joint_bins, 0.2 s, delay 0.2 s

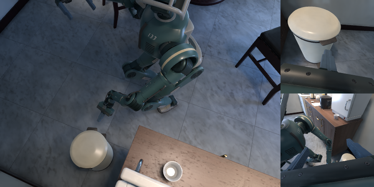R joints 89 36 -38 88 -43 91 -46, 386 -92 1088, -28 87 -40, 89 39 23, 110. L joints 53 5 -123 56 11 -71 -45, 525 139 387, 73 39 -56, 48 -88 0, 0. Torso joints 150. Camera 425 610 1707, -17 -37 -91, -92 40 0

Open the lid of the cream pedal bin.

127 128 129 128 128 128 128 255 127 128 128 127 128 128 128 0 118
